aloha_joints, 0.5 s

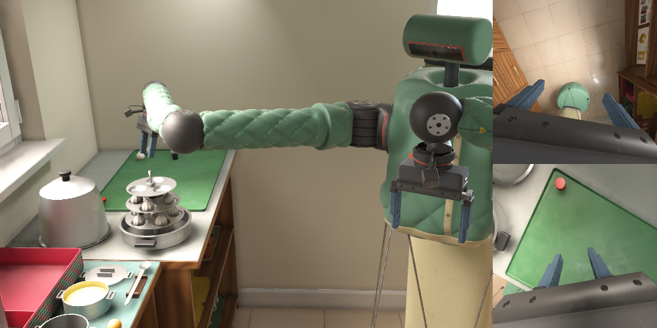R joints 98 33 86 101 -83 -94 66, 239 -970 145, 24 -9 -97, -34 -94 0, 48. L joints 112 43 -91 110 110 -97 69, 685 132 323, 0 0 -100, 0 -100 0, 110. Torso joints 528. Base. Camera 1647 388 830, -77 -52 -36, -54 84 -5
[1.957, 0.743, -1.583, 1.918, 1.919, -1.701, 1.197, 1.00, 1.713, 0.569, 1.503, 1.771, -1.440, -1.647, 1.156, 0.43, 0.528, 0.000, 0.000, 0.000]

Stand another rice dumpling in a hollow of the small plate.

[1.956, 0.744, -1.584, 1.917, 1.918, -1.702, 1.195, 1.00, 1.657, 0.785, 1.527, 1.513, -1.479, -1.615, 1.204, 0.43, 0.528, 0.000, 0.000, 0.000]
